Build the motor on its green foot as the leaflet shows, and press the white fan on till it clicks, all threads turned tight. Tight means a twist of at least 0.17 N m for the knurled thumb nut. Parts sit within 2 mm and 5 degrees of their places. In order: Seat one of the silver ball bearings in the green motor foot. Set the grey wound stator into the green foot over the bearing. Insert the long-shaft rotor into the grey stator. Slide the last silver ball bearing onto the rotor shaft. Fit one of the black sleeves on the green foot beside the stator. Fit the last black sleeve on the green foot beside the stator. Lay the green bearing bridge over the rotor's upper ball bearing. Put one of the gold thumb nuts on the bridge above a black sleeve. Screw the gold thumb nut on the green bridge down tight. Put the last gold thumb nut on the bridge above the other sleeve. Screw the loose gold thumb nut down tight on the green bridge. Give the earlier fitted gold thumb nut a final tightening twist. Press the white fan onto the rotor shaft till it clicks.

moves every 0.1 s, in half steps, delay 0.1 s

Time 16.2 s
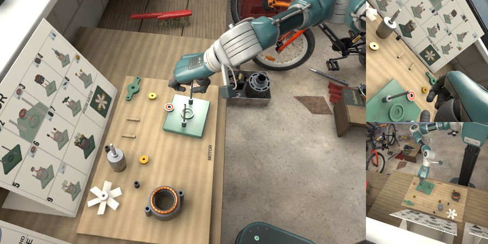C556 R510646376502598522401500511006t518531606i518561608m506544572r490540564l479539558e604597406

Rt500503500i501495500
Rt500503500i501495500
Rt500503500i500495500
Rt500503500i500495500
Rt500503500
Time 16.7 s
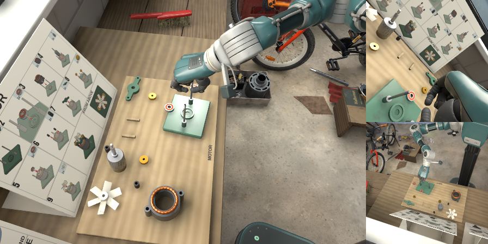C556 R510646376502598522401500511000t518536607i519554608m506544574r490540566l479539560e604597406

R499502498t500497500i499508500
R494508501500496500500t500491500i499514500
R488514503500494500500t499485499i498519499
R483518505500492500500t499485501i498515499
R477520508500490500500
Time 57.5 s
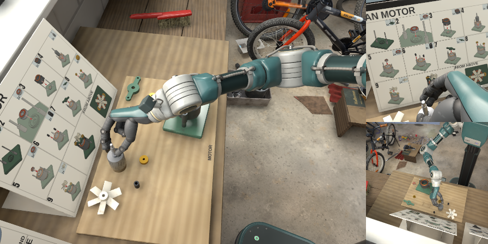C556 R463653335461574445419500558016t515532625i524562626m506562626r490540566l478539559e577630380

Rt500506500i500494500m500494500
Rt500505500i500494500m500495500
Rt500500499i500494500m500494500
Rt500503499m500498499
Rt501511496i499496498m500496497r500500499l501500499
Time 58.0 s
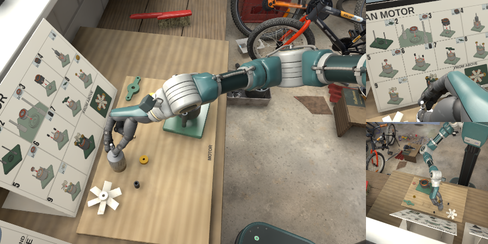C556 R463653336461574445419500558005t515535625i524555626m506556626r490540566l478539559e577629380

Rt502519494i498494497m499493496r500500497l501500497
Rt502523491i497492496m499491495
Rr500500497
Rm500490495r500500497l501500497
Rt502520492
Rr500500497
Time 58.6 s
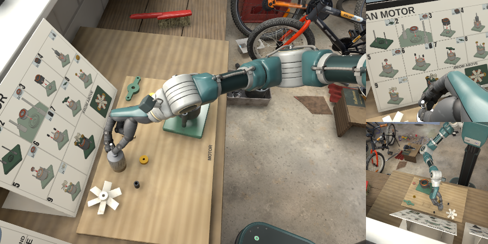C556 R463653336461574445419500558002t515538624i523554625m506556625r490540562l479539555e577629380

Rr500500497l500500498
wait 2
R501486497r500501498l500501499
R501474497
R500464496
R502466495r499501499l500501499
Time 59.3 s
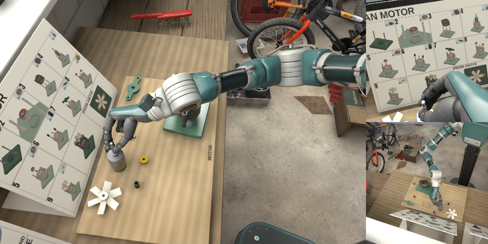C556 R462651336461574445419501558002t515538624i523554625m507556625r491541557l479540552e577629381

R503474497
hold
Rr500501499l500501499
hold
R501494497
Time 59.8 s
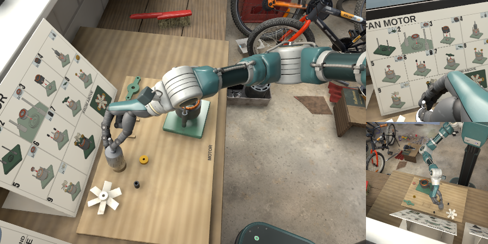C556 R463647336461574445419500558002t515538624i523554625m507556625r490542556l478541551e576628381

R504480498
R507462501500498500500
R527450521501490502500
R549450544501480502500
R569452564500474500500e567444569
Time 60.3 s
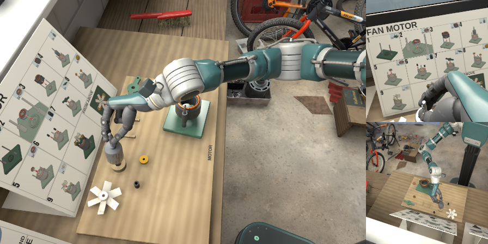C556 R464641337463574444417500556002t515538624i523554625m507556625r490542556l478542551e577625384

R576452570500472500500e575438568
R578454571500470500500e577440558
R577456569498468501500e579446547
R577456569498468501500
R578456571501470502500
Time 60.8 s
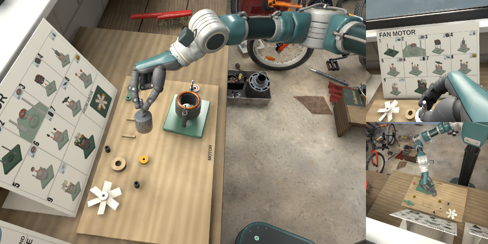C556 R483630354477574437406500534002t515538624i523554625m507556625r490542556l478542551e596611400

R578456571501470502500
R577458569498468501500
R574468566498466501500
R567486560498466501500
R546524541500466500500
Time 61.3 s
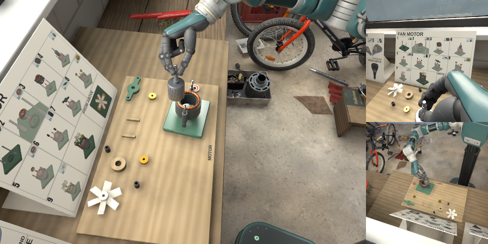C556 R503621372494574433400499507002t515538624i523554625m507556625r490542556l478542551e611602405

R522560521500468500500
R506564504499476498500
R501544497499486498500
R503518497500492500500
R504504498
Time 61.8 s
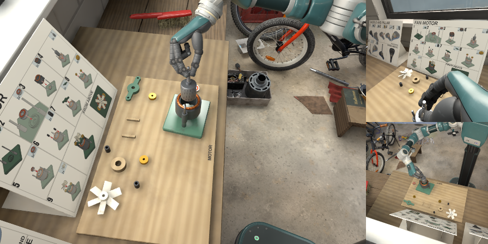C556 R509632379510574434401499484002t514538624i523554625m507556625r490542556l478542551e609607403

hold
hold
hold
R498500496
R499504498
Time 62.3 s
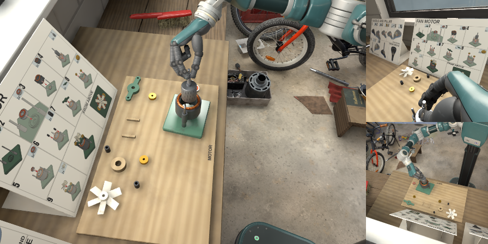C556 R510633379510574434401499483002t514538624i523554625m507556625r490542556l478542551e608608403

R499508498
R499508498t504520492r500501500
R501508497
R501508497
R502508499
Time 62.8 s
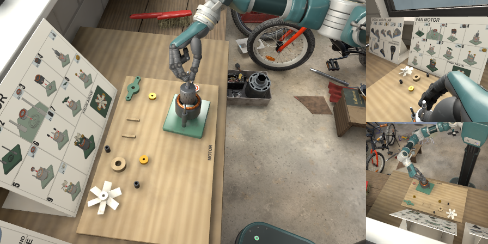C556 R509635379510574434401499483002t515538624i523554625m507556625r490543556l478542551e608609402

R502508499
R501506497
R502506495
R503506492
R505506491
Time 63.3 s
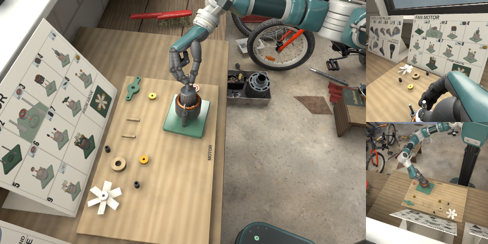C556 R509638379510574434401499483002t515538624i523554625m507556625r490543556l478542551e608610402

R505506491
R503506492e503498501
R503506492
R505504491
R505506491
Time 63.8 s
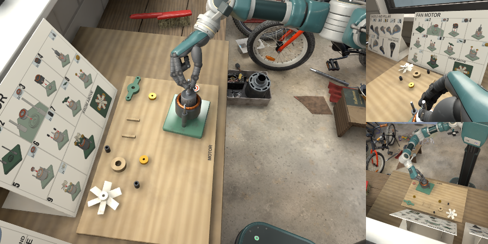C556 R510641377510574434401499483002t515538624i523554625m507555625r490543556l478542551e609610402

R505506491
R503506492
R505506491
R503506492
R504508494
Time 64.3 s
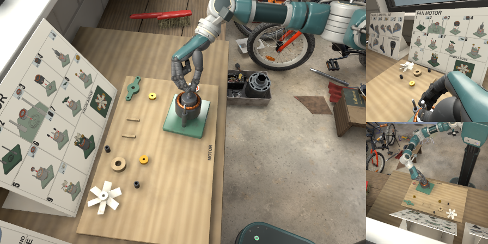C556 R510644376510574434401498483002t515538624i523554625m507555625r490543556l478542551e610611402

R502508495
R502510495
R503508497
R502508499
R500506500
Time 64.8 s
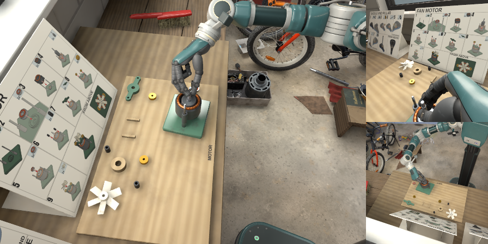C556 R511647376510574434401498483002t515538624i523554625m507555625r490543556l478542551e610612401

R498506501
hold
R502502499
R501496497
R502498495
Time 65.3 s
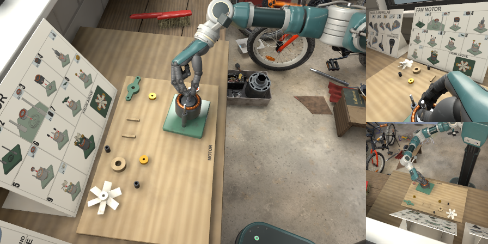C556 R510648376510574434401498483002t515538624i523554625m507555625r490543556l478542551e609613401

R502498495
hold
hold
hold
R501496497
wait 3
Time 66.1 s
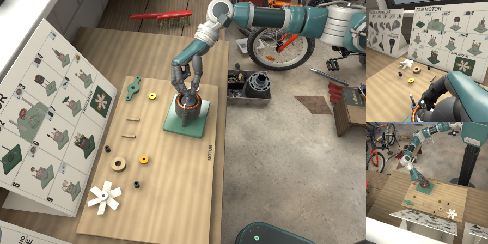C556 R510648376510574434401499483002t515538624i523554625m507555625r490543556l478542551e610613401

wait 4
R501498497t502517494i499493497m499492497
Rt501507498i500497499m499496499
Rt500499500i500501500m500501500
Rt500499500
Rt500499500i499502500m501502500
Rt500499500i499502500m500502500
Rt500496500i500505500m500505500
Rt500493500i500508500m500508500r500499502l500499501
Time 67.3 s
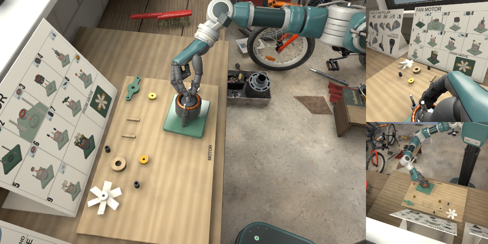C556 R510647376510574434401499483008t515535625i523557625m507558625r490543556l478542551e609613401

Rt500495500i501507500m500507500r500498506l501498505
Rm499503501r500498505l500498504
Rr500497505l501498504
Rm500499500r500498503l500499504
Rr500499503
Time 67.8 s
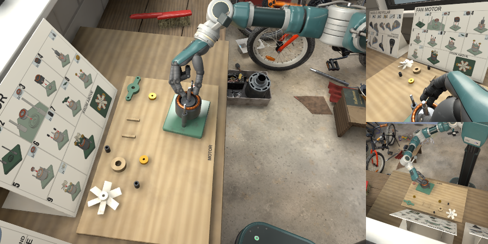C556 R510648376510574434401499483020t515530625i524565625m506565626r490540562l478539555e609613401

Rl500501503
Rr500500502l501500502
Rr500501502
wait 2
R503490497
R502480495
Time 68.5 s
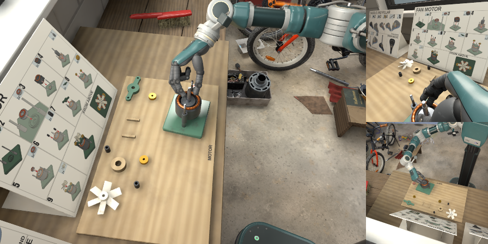C556 R510647376510574434401499483020t515529625i524565625m507564625r490540566l479539560e609613401

R502464495
R501454497
R501454497
R503464497
R503478497
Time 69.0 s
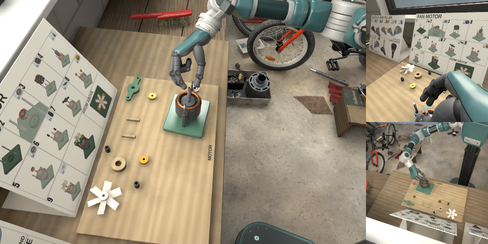C556 R510638376510574434401499483020t515529625i524565625m507564625r490540566l479539560e610610402

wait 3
Rt500499500i500501500
Rt500493501i499509502m499494496
Rt500479502i497524502m498482480
Rt500466500i495534500m499479463
Rt500466497i495532496m501485459
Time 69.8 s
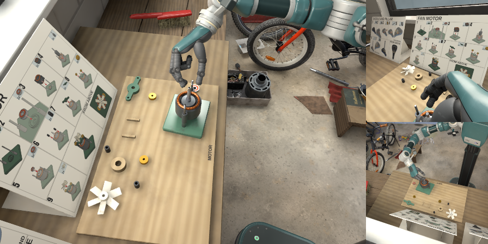C556 R511636376510574434401499483028t515522626i523574627m505557619r490540566l479539560e610609403

Rt500477496i494519496m501497473
Rm500499487
Rm500500495
Rm500500496
R502502499502502499500t501509501i500496501m500501497
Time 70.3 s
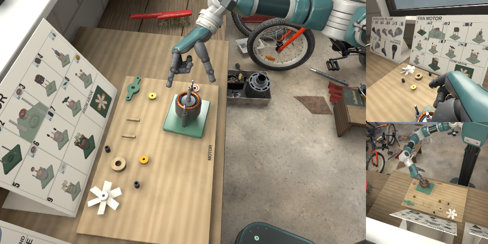C556 R511636376510574434401499483070t515489623i515605624m506542577r490540566l479539560e610609403

R503510507502506499500t501515502i500491502
R507520517504512498500t501515499i500486501
R511530526506516499500t500512493i500486496
R512538534508520499500t500512486i500489492
R513546540508524499500t500511484i500489484
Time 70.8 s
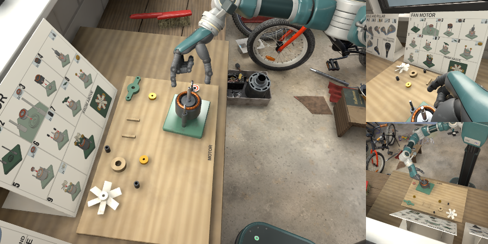C556 R511640380506576435400500490047t516505623i515591625m506543574r490540566l479539560e613608403

R514550544508526499500t501510488i501489486
R517552545510526498500t500505494i501491490
R515552546510528498500t500503498i500497497
R515554546510528498500t500502499i500500499
R515554546510528498500t500505499i500498499m500500499r500500499l500500499
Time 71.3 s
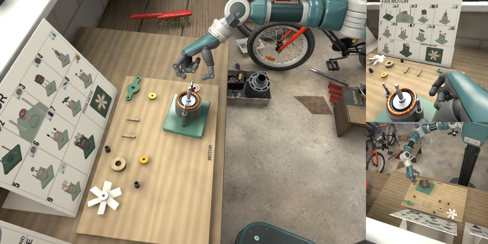C556 R514654392493580441401501513026t516518607i516575607m506543574r490540566l479539560e622607403

R516552543510526498500t500501500i500499500m501500500r499500500l500501500e520492500
R514550538510526498500t501503500i501495499m500500498r500500499l500501499
R511546530508524499500t500498501i500500501m500500501r500500501l500500501
R509540520508520499500
R507530510508516499500t500498500m500500501
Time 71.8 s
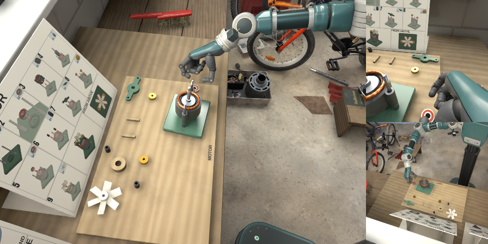C556 R517667403482585450406501535022t517521606i517572607m506543573r490540565l479539559e626606403

R504520500506512498500
R501510497
hold
hold
hold
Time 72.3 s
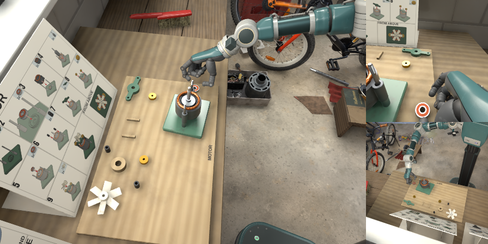C556 R518672405479587455410500543024t516520606i516574608m506543574r490540566l479539560e627606403

R497506488
R492516482
R493526483
R496526491
R500522496
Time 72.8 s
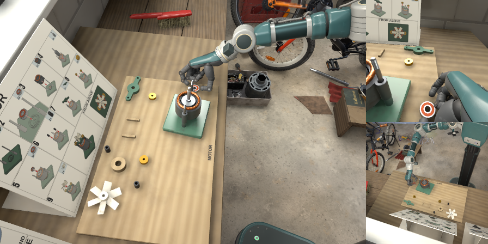C556 R516676403479587455410501543024t516520606i516574608m506543574r490540566l479539560e626608402

R500514496
R500508496
hold
hold
R503502497500500500500t500504500i500496500
R503500497
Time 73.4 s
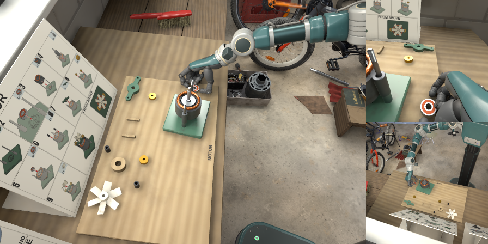C556 R516678403478587455410500543024t517519606i517574607m506543574r490540566l479539560e625610401

hold
Ri501496500
Rt500503500i500496500
Ri500496501
Rt500504500i500496500
